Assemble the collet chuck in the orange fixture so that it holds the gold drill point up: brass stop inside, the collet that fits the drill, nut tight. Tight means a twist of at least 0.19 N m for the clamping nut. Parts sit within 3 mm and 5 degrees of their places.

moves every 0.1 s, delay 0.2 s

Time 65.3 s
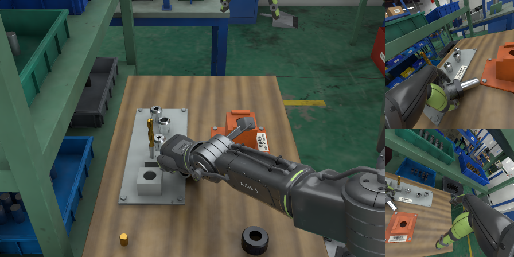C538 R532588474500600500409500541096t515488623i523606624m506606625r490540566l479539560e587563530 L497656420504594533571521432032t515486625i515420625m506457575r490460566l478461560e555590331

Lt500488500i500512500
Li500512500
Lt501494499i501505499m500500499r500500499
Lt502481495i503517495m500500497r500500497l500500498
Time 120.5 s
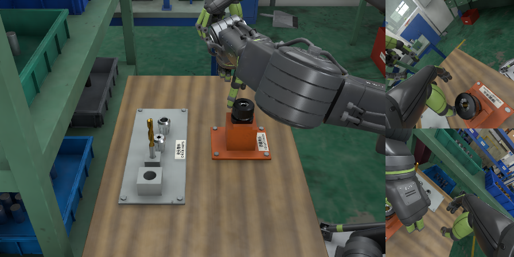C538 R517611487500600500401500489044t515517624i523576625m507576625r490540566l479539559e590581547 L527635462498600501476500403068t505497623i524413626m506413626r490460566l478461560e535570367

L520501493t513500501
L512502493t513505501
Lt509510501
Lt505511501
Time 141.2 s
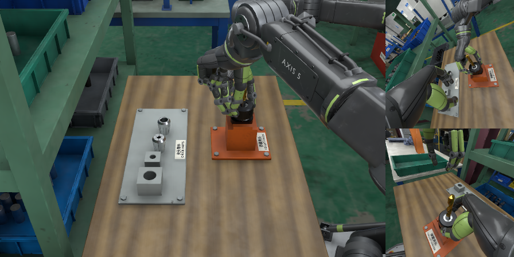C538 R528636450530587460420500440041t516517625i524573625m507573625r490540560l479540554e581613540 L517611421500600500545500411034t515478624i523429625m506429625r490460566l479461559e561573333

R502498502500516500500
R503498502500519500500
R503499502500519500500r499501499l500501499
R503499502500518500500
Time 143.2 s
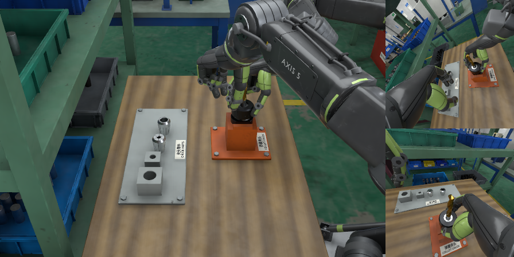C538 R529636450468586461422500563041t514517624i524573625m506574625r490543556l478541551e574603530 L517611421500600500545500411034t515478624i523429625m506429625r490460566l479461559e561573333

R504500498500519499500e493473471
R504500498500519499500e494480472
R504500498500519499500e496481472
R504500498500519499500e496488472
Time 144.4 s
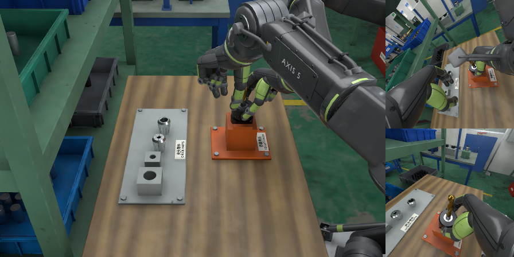C538 R529636450449586498496500600041t514517624i524573625m506574626r490543556l478541551e569583497 L517611421500600500545500411034t515478624i523429625m506429625r490460566l479461559e561573333

hold
R501499501500500500500
hold
hold
hold
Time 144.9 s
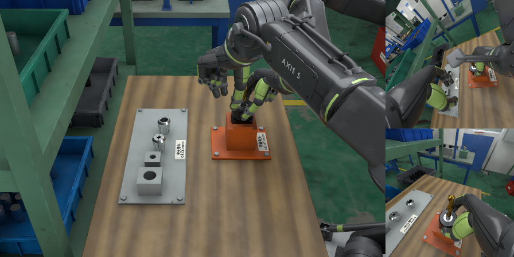C538 R529636450449586499497500600041t515517624i524572625m506574625r490543556l478541551e569582496 L517611421500600500545500411034t515478624i523429625m506429625r490460566l479461559e561573333

R502499500t503522496i498489498m500489497
R502499499t500504500i500498500m500498500
R503500499499500499500t500498500i500502500m500502500
Rt500497500i500504500m500503500
Rt500493499i500507499m500507499r500499501l500499501
Rt500486499i499516499m500516499r500500503l501498503
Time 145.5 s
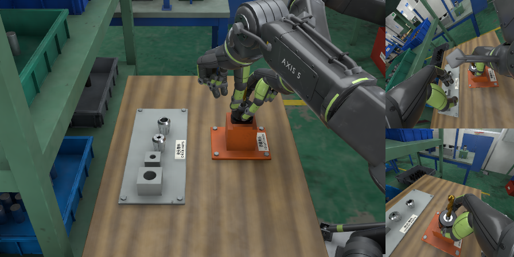C538 R529636450450587499497500600044t515515625i525574626m507575626r490543556l478541551e569582496 L517611421500600500545500411034t515478624i523429625m506429625r490460566l479461559e561573333

Rt500490500i499513500m500513500r500499504l501498505
Rt500495500i499507500m500507500r500498507
hold
Ri500499500m500499500r500500503l500500502
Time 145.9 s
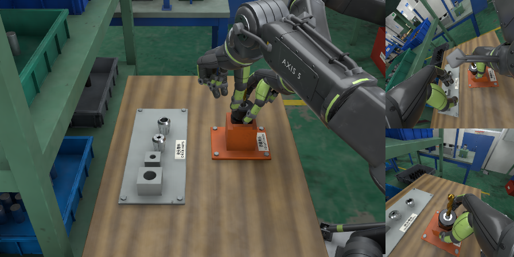C538 R530636450450587498497500600070t515504624i524589625m507589625r490543559l479539554e569583496 L517611420500600500545500411034t515478624i523429625m506429625r490460566l479461559e561573333

R501499501500497500500t500501500r500500502
R501499501500490500500r500500502l500500502
R500499502500484501500
R500498503500481501500r500499501l500500502
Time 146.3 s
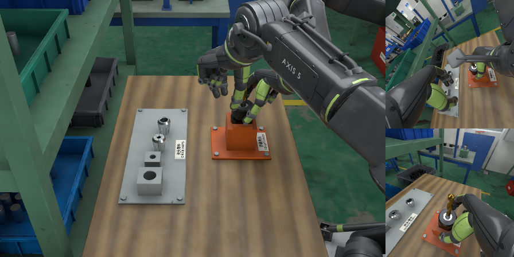C538 R530636450451587497495500600071t515504624i524589625m507590625r490541564l478539557e569582497 L517611421500600500545500411034t515478624i523429625m506429625r490460566l479461559e561573333

R501498503500481500500
R501499502500481500500
R500499502500481500500
R500499502500481500500l501500500e503507525
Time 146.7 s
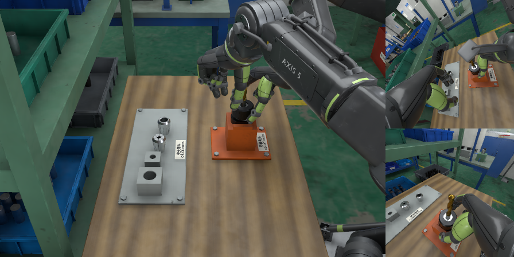C538 R530636450453587485469500595070t515504624i524589625m507590625r490540566l478539559e570580505 L517611421500600500545500411034t515478624i523429625m506429625r490460566l479461559e561573333

R500498502500481500500e502516527
R500499502499481501500
R500499502499481501500
R500499502500481500500
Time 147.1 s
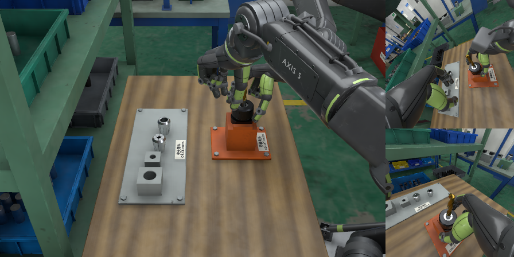C538 R529636450459587472443500582070t515504624i524589625m507590625r490540566l479539559e572582516 L517611421500600500545500411034t515478624i523429625m506429625r490460566l479461559e561573333

R500499502500481500500
R500499501500481500500
R500498501499481500500
R499498502499481501500
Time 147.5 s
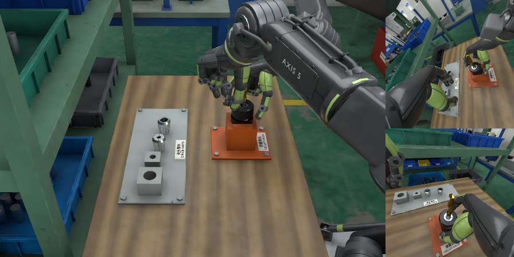C538 R529636450469587461422500562070t515504624i524589625m507590625r490540566l479539559e576584527 L517611421500600500545500411034t515478624i523429625m506429625r490460566l479461559e561573333

R499499502500481501500
R500499501500481500500
R499498501499481500500
R499498501499481500500
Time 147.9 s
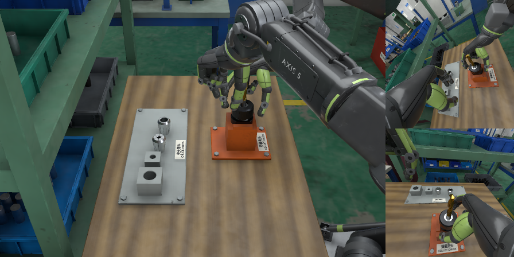C538 R529636450481587454407500537070t515504624i524589625m507590625r490540566l479539559e581586537 L517611421500600500545500411034t515478624i523429625m506429625r490460566l479461559e561573333

R500499501500481500500
R499499501500481501500
R499499500500481501500
R499499501500481500500
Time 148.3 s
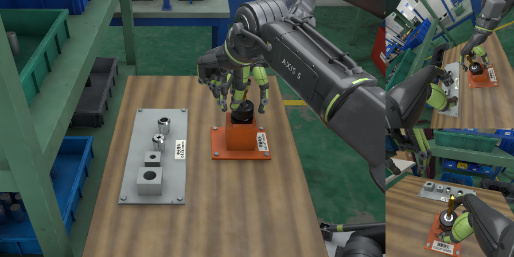C538 R529636450496587450400501509070t515504624i524589625m507590625r490540566l479539559e584588543 L517611421500600500545500411034t515478624i523429625m506429625r490460566l479461559e561573333

R499498501500481500500
R499498500499481501500
R500498499499481501500
R500499500500481501500
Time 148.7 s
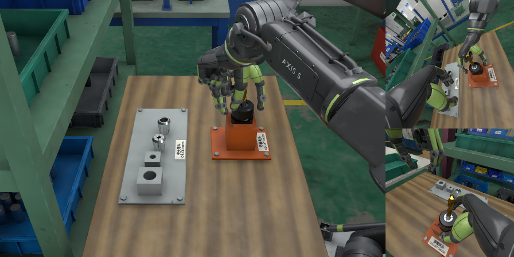C538 R528636450510587451402501481070t515504624i524589625m507590625r490540566l479539559e586589545 L517611421500600500545500411034t515478624i523429625m506429625r490460566l479461559e561573333

R500499500500480501500
R500499499500480500500
R500499499500484500500
R501499500500491501500
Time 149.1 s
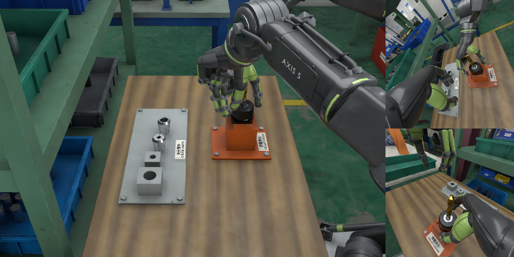C538 R528636450523586455412500453070t515504624i524589625m507590625r490540566l479539559e584596544 L517611421500600500545500411034t515478624i523429625m506429625r490460566l479461559e561573333

hold
hold
Rt500511500i500490500m500490500
Rt500513500i500487500m500488500
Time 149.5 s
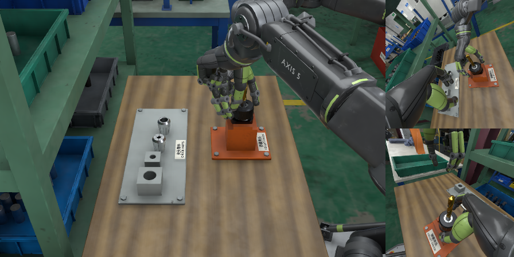C538 R528636450530587460420500440070t515504624i524589625m507590625r490540566l479539559e582601542 L517611421500600500545500411034t515478624i523429625m506429625r490460566l479461559e561573333

Rt500513500i500488500m500488500
Rt500511500i500488500m500488500
Rt500497500i500488500m500488500
R500499500t500501500i500499500m500499499
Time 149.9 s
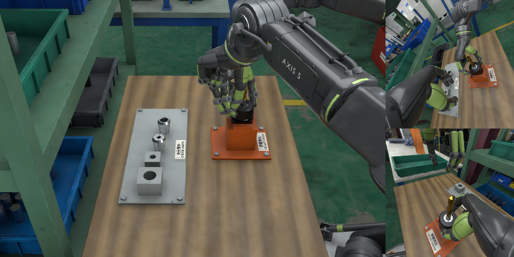C538 R528636450530587460420500440048t515514624i524577625m507578626r490540566l479539559e582601542 L517611421500600500545500411034t515478624i523429625m506429625r490460566l479461559e561573333

Rt501516497i499495498m499494497r500500498l500500499
Rt502532493i498491497m499490495r500500497l500500497
Rt503537490i498487496m499487495l501500497
Rt503534491r500500497
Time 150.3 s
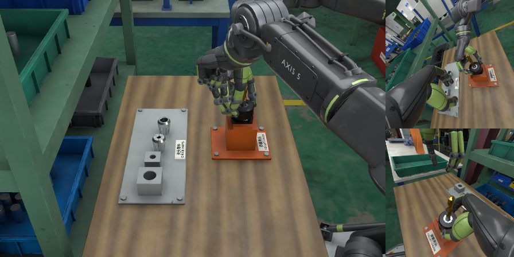C538 R528636450530587460420500440044t515514624i524572625m506573625r490540565l479539559e582601542 L517611420500600500545500411034t515478624i523429625m506429625r490460566l479461559e561573333

Rt503535490i499483496m500483495r500500497l501501498
R500499501l500500498
Rr500500497l500500498
Rl500500498
Rr500501497l500501498
R501499501500503500500
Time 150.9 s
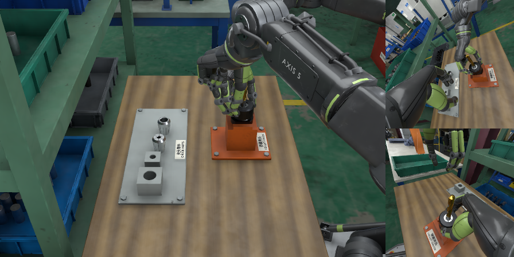C538 R528636450530587460420500440041t516516624i524572625m506573625r490540560l479539554e582601542 L517611421500600500545500411034t515478624i523429625m506429625r490460566l479461559e561573333

R501499501500510500500
R502499501500516500500r500501499l500501499
R502499502500519500500e508475506
R502500502500519500500
